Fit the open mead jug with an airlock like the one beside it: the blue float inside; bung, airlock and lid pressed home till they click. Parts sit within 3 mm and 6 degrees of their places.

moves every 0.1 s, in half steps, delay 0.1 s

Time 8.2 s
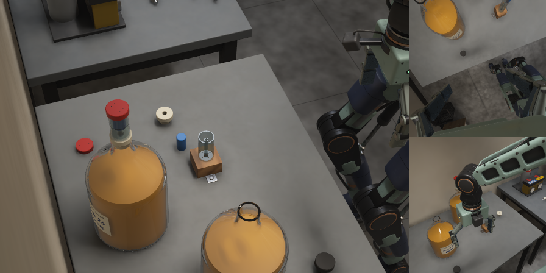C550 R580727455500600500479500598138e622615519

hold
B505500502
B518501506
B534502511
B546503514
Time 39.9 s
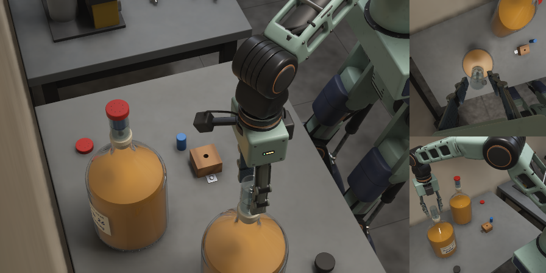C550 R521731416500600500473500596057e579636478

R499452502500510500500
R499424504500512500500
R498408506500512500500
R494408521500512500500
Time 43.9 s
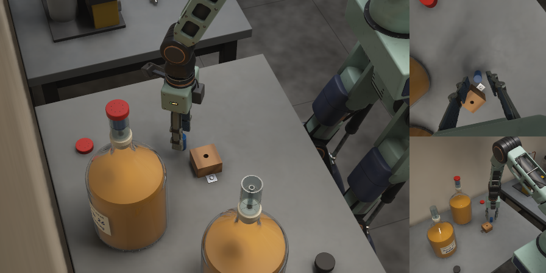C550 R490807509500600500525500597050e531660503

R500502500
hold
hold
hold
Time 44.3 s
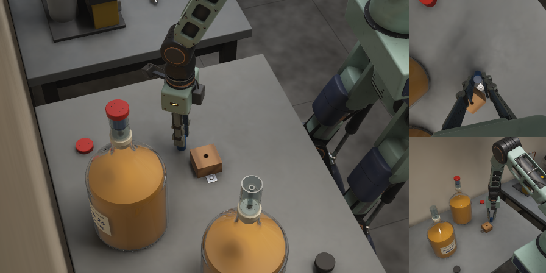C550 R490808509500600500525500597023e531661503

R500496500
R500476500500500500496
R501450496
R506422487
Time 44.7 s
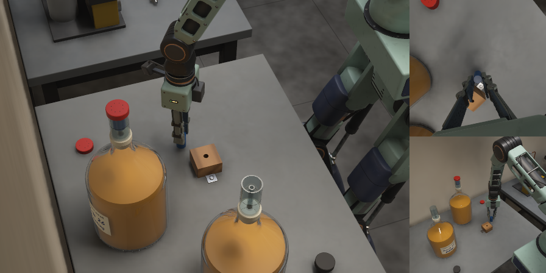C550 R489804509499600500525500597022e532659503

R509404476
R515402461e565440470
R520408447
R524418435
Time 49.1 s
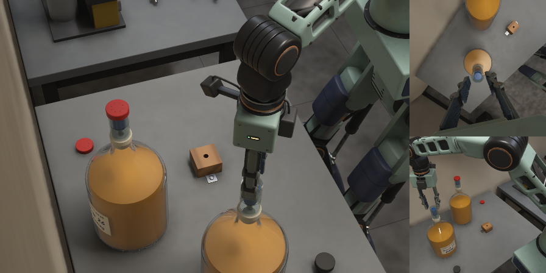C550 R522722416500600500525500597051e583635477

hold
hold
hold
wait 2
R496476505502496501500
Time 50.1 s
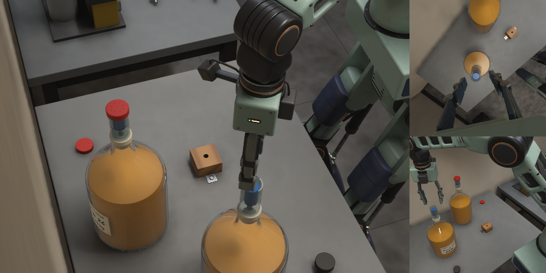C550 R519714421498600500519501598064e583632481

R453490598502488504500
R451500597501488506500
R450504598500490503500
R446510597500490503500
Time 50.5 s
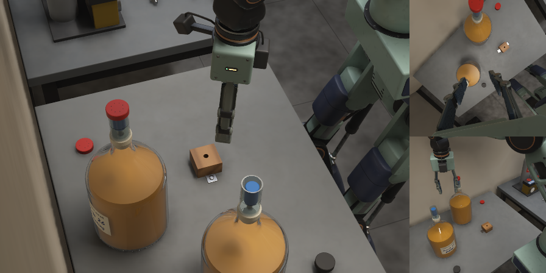C550 R509711442495600499510502599064e583625492

R442520592502488504500
R440532582501488506500
R435542576501490506500
R429554566502490504500e459518493
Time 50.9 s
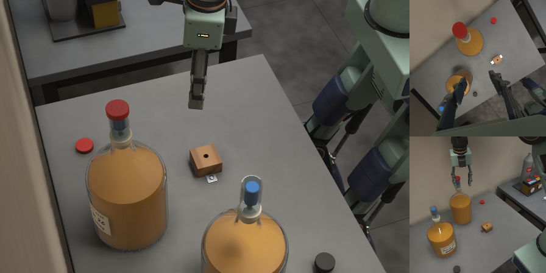C550 R497715462492600498502502600064e579623499

R430564556502488504500e452526487
R429570548501488506500e445532489
R430572546499490504500
R430572544499490504500
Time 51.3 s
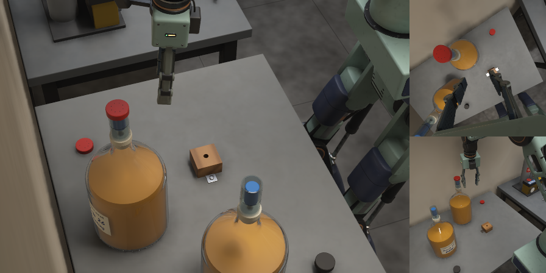C550 R481729475490599498493501600064e568628497

R430572544501490506500
R431572542499490507500
R428574545498488506500
R428572545499488504500
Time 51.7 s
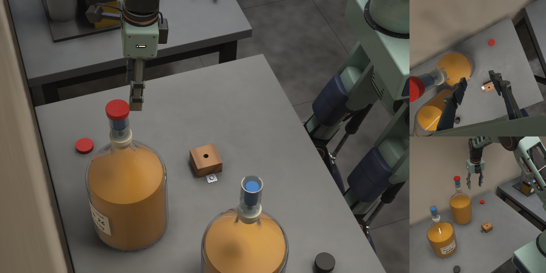C550 R466745485487599497485501599064e553638498

R430572544501490506500
R431572542499490507500
R431574542498490506500
R434578542
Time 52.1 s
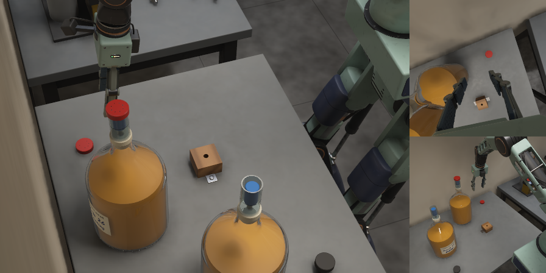C550 R450761495485599496476500597064e538650502

R440582537
R448592530
R456598526
R468602518
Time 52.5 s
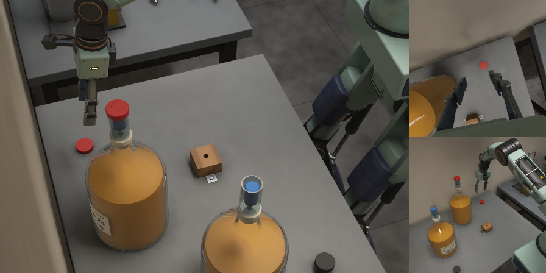C550 R437780504484599495474500596064e525669508

R478600511
R488586506
R494564501
R497532498
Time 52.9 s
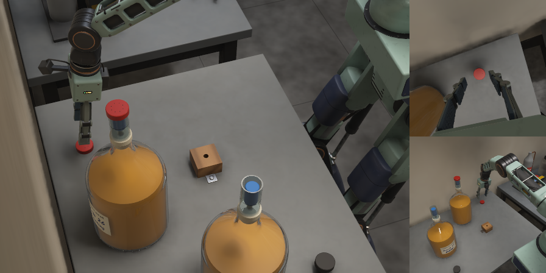C550 R432801507484599495473500596064e519688512

hold
hold
hold
R503514502
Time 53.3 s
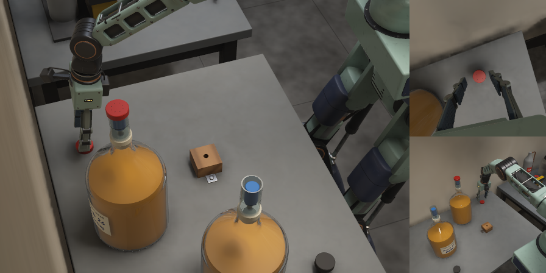C550 R432805507483599495474500596064e518691512

R503528505e500518497
R503534505e497526498
R500530500
R500522500
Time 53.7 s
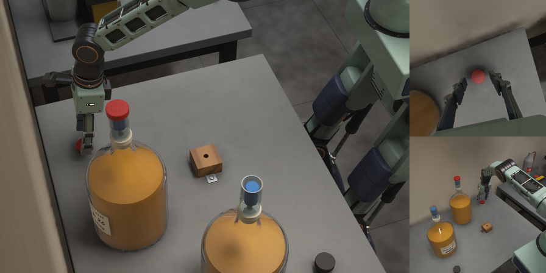C550 R432810508484599495474500596064e518694512

R500510500499500502460
R500504500500500500460
R500504500500500500460
R500502500500498500460
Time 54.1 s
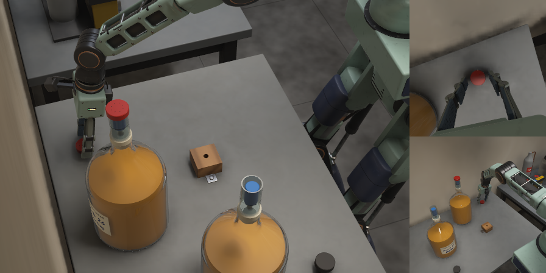C550 R432813508483598495474500596054e518697513

R502500501500500500460
R500500500500500500490
R501496498500500500490
R504476498500500500490
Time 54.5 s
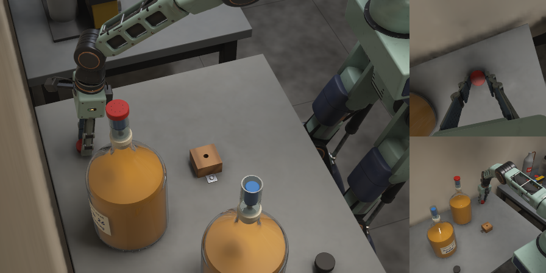C550 R432814508483598495473500596041e518697513

R511454496
R534436486
R559430478
R575430470
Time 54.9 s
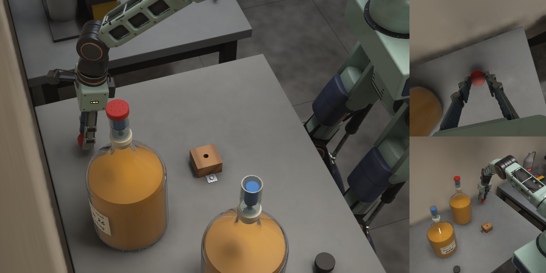C550 R436805506483598495473500596041e520685510

R580436469
R583438469
R585440468
R583440469
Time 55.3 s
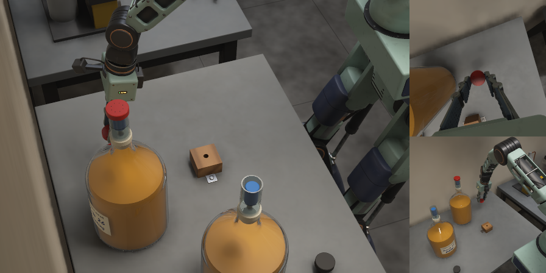C550 R453790500482598495473500596041e530662505

R583440469
R582438471e568432475
R580440469e573436476
R583438466e576438484
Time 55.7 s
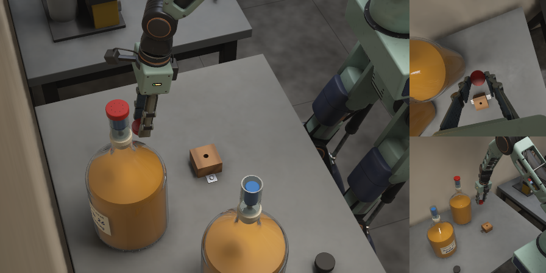C550 R472777493482598495473500596041e544644501

R582438468e577442490
R579438465502500497500e580448492
R577438461
R575438454501500498500
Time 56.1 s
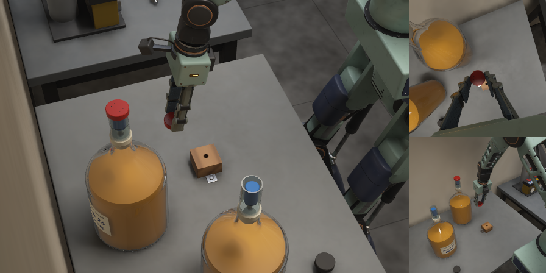C550 R490763486483598495473501596041e562631498

R568436449
R562434442
R552436434
R540438424
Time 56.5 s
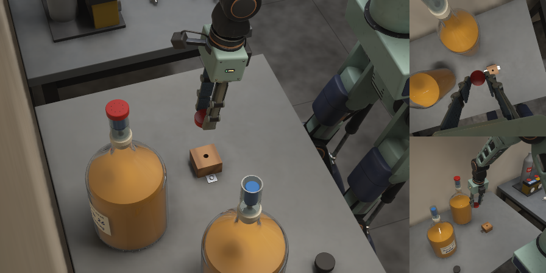C550 R505749475483598495473500596041e579622500

R528442417
R517444411
R509446408
R508446407
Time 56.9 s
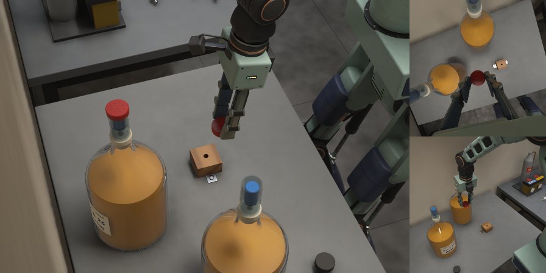C550 R512736457483598495474500596041e587621499

R508448407e510516462
R508448409
R510448411
R506458428
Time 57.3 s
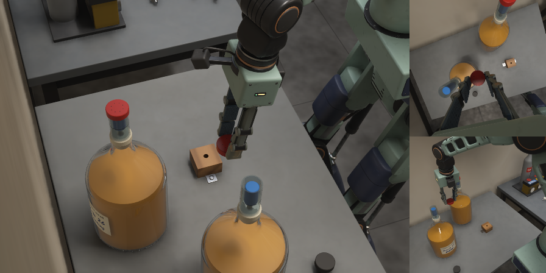C550 R513724436483598495474500596041e589624491

R504472450
R501486473
hold
R500500500
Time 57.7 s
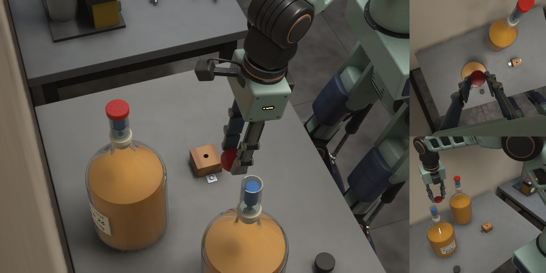C550 R514717424483598495473500596041e588627486

hold
R501500498
R513500487
R526502474
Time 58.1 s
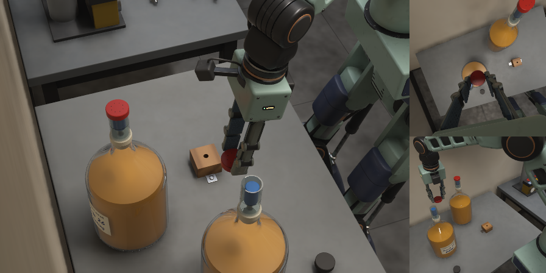C550 R515717424483598495473501596041e589627486

R533506468
R532508469
R522510479
R512512489
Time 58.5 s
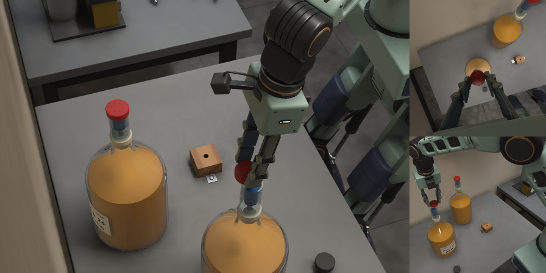C550 R521718418483598495474500596041e591628484

R504514495
R501514498
R499516502
R499520502
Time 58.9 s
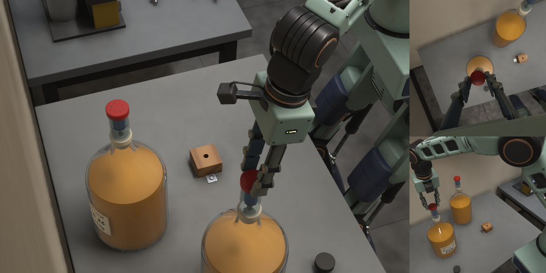C550 R522721416483598495473501596041e591629482

R500522500
R500522500
R500532500
R500538500
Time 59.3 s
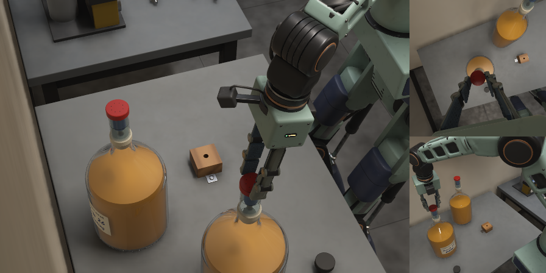C550 R522723417482598494473501596041e591629482

R500538500
hold
hold
R500518500
R500500500
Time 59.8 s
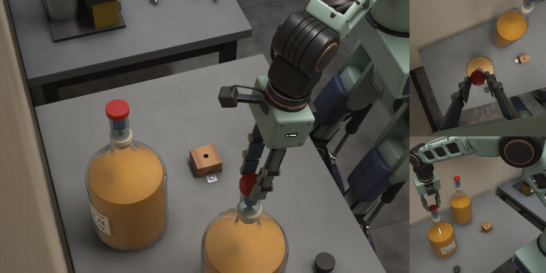C550 R522723417482598493473501596041e591629482

R500496500
R500496500501500498500
hold
hold
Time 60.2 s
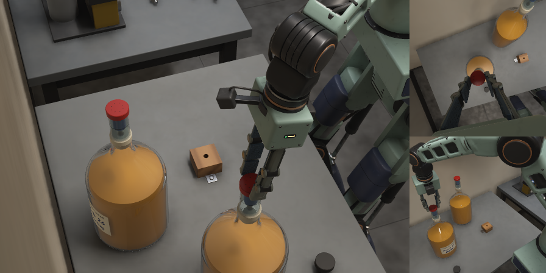C550 R522723416483598495473501596041e591629482

R502498501500500500519
R500502500
hold
hold
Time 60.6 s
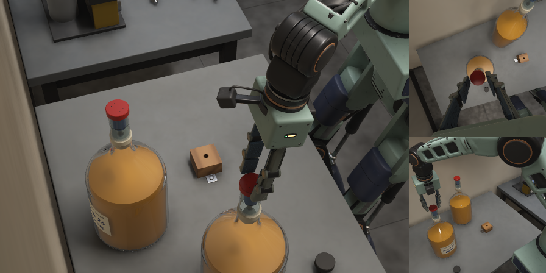C550 R522723417483598494473501596052e591629482

hold
Re491498505
R500500500500500500540e483496512
R500486500500500500540e487494513
